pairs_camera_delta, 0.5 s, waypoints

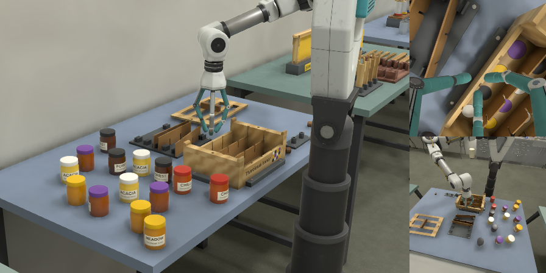R 21 -21 1954, -3 93 37, 86 22 -46, 24, tips 0 -18 200, 16 9 199, -16 9 199. Base. Camera 800, 3 -93 -37

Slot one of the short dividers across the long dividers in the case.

position x=-73 y=-11 z=+47 rotation rx=+0.2 ry=-5.3 rz=-2.5 grip=+1 thumb thumb_x=+0 thumb_y=-1 thumb_z=+0 index index_x=+1 index_y=+0 index_z=+0 | base forward=+0 left=+0 turn_left=+0.0
